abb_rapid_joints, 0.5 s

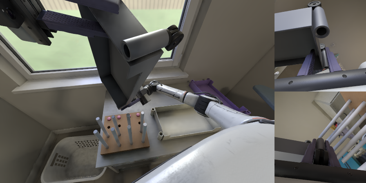R joints 44 38 -56 65 -31 84 -132, 456 -86 977, -23 97 0, -84 -20 -50, 27. L joints 88 28 -51 98 139 -62 29, 342 -80 1355, -34 -92 -21, -47 -3 88, 34. Torso joints 402. Base. Head -25 44. Camera 145 -35 1375, 65 -31 -69, -42 -91 0
T_ROB_R: MoveAbsJ [44.3,37.8,-55.5,64.6,-31.3,84.0,-132.2], vmax, fine, tool0;
T_ROB_R: g_MoveTo 26.8;
T_ROB_L: MoveAbsJ [87.6,28.1,-51.4,97.9,138.9,-62.5,28.9], vmax, fine, tool0;
T_ROB_L: g_MoveTo 33.7;
Set_torso [402.4];
Set_base [0.0,0.0,0.0];
Set_head [-25.1,43.9];

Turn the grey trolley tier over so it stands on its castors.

T_ROB_R: MoveAbsJ [44.3,37.8,-55.5,64.7,-31.2,84.0,-132.1], vmax, fine, tool0;
T_ROB_R: g_MoveTo 0.0;
T_ROB_L: MoveAbsJ [88.6,24.7,-52.6,95.7,137.1,-61.1,29.3], vmax, fine, tool0;
